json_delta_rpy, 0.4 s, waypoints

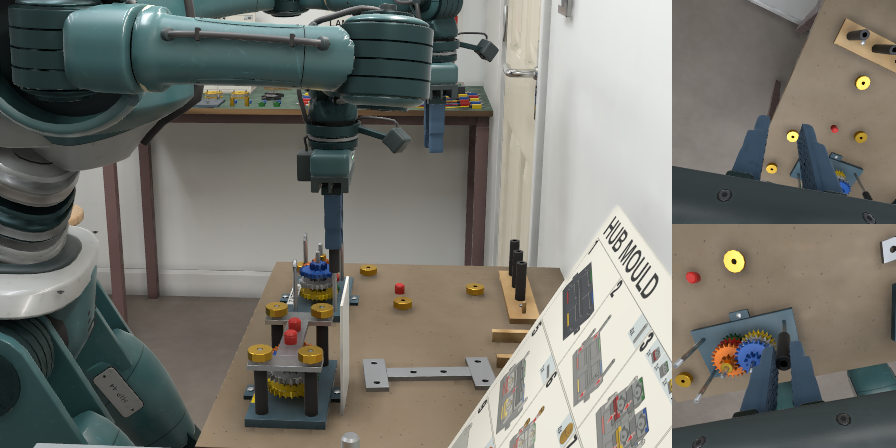R 327 13 113, 0 0 -100, -15 -99 0, 13. L 491 226 191, 1 0 -100, 2 -100 0, 28. Base. Camera 248 -1188 485, 6 96 -28, 100 -7 -1

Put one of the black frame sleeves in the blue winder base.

{"right": {"position": {"x": 0.0, "y": 0.0, "z": -46.3}, "rotation": {"roll": 0.1, "pitch": -0.1, "yaw": 0.0}, "grip": 0.00}, "left": {"position": {"x": 0.1, "y": 0.1, "z": -0.1}}, "base": {"forward": -0.1, "left": 0.1, "turn_left": 0.0}}
